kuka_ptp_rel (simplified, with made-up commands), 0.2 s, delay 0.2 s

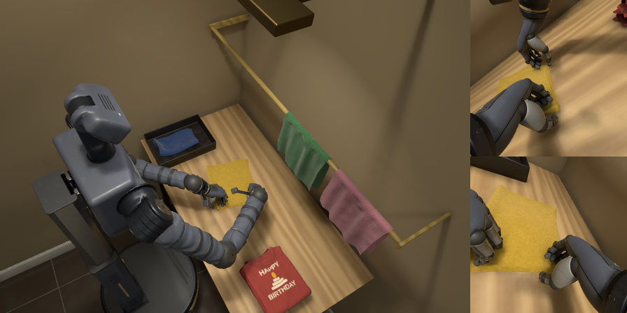R joints 30 25 -44 71 57 -52 -21, 550 -132 819, -13 4 -99, 72 69 -6, 31, tips 15 24 124, 21 70 125, 4 70 126, -12 70 122, -28 73 109. L joints 11 5 -55 91 -7 -65 49, 411 -72 819, -8 -11 -99, -98 21 6, 30, tips 15 -24 125, 21 -70 125, 4 -70 126, -13 -70 122, -28 -72 109. Torso joints 836. Base. Camera -33 -696 2248, 38 45 -81, 80 -60 4

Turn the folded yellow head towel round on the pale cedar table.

R: PTP_REL {A1 -3.33, A2 2.76, A3 0.99, A4 4.68, A5 -1.94, A6 0.62, A7 3.82}
R: GRIP(30.8)
L: PTP_REL {A1 -0.10, A2 1.32, A3 -1.18, A4 1.28, A5 1.79, A6 0.82, A7 -2.42}
L: SET_middle({middle_x 0.0, middle_y -0.1, middle_z -0.9})
